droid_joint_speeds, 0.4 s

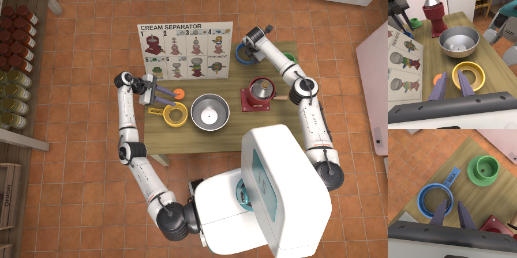R joints 80 17 -92 35 -107 79 92, 655 -307 790, 8 -24 -97, -95 -32 0, 34. L joints 60 21 -42 42 -90 99 -99, 547 140 823, -25 -66 -71, -93 36 0, 34. Torso joints 328. Base. Camera 123 156 1979, 22 -6 -97, -28 -96 0

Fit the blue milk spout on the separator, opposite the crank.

[-0.05, -0.04, 0.00, -0.09, 0.00, -0.06, -0.04, 1.00, 0.00, 0.00, 0.00, 0.00, 0.00, 0.00, 0.00, 0.74, 0.000, 0.000, 0.000, 0.000]
